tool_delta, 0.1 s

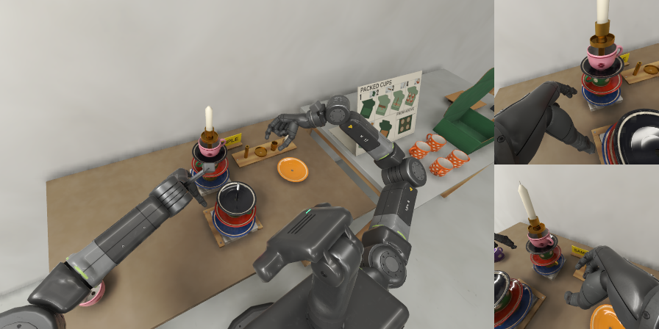R 151 566 590, -45 82 -37, -63 0 78, 32, tips 15 14 124, 15 79 125, 6 43 75, -10 40 66, -21 39 60. L -97 635 423, 35 91 22, 56 -2 -83, 96, tips 15 12 123, 24 -106 124, 7 -106 126, -10 -41 66, -21 -39 60. Base. Camera 786, 8 76 64, 99 -10 0

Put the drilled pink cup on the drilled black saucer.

R501499500500500500499t500500500i500499500m500500500r500500500l500500501 L500501500500500500500t500500500i500500500m500500500r500500500l500500500 B502486510
